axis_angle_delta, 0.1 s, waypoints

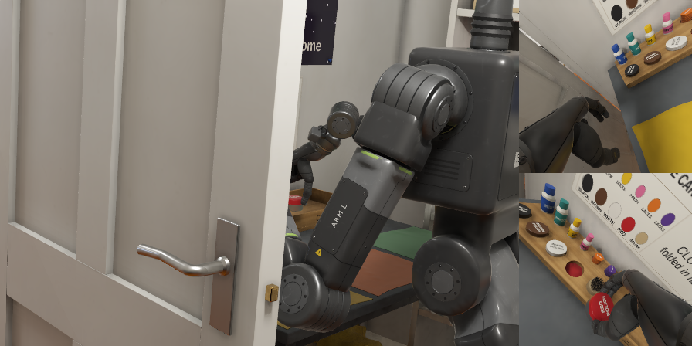R 512 -244 98, 0 0 -100, 99 11 0, 46, tips 16 13 124, 24 73 125, 6 74 125, -10 43 56, -22 42 51. L 418 221 101, 0 0 -100, -100 -7 0, 57, tips 15 -11 124, 24 -83 125, 6 -83 126, -10 -40 66, -21 -39 60. Base. Camera -520 1343 537, 57 -80 -20, -80 -59 8

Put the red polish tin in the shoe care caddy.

right position: 5.9 8.7 -0.3; rotation: 0.71 -0.61 0.36 0.3; gripper: 3.1; thumb: 0.0 1.9 -0.3; index: -0.1 -0.9 -0.2; middle: 0.0 -0.9 -0.3; ring: 0.0 -0.1 0.1; little: 0.1 -0.1 0.1
left position: 0.0 0.1 0.0; gripper: 5.6; thumb: 0.0 0.0 0.0; index: 0.0 0.1 0.0; middle: 0.0 0.0 0.0; ring: 0.0 0.0 0.0; little: 0.0 0.0 0.0
base: 0.0 0.0 0.0
